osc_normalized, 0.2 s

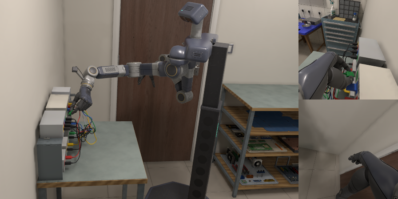R 390 -279 133, 0 0 -100, 100 0 0, 96, tips 15 -12 123, 21 106 124, 4 106 125, -13 107 122, -28 104 102. L 510 555 219, 41 53 -74, 80 -60 0, 4, tips 14 -35 124, 15 -62 125, 6 -45 62, -10 -43 56, -22 -42 51. Base. Camera -224 1760 834, 26 -90 -36, -95 -30 8

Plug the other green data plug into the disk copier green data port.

[0.000, 0.000, 0.000, 0.000, 0.000, 0.000, -1.00, 0.000, 0.000, 0.000, 0.000, 0.000, 0.000, 0.000, 0.000, 0.000, 0.000, 0.000, 0.000, 0.000, 0.000, 0.000, 0.009, 0.008, 0.002, 0.000, 0.000, 0.000, 1.00, 0.000, 0.000, 0.000, 0.000, 0.000, 0.000, 0.000, 0.000, 0.000, 0.000, 0.000, 0.000, 0.000, 0.000, 0.000, 0.000, 0.000, 0.000]
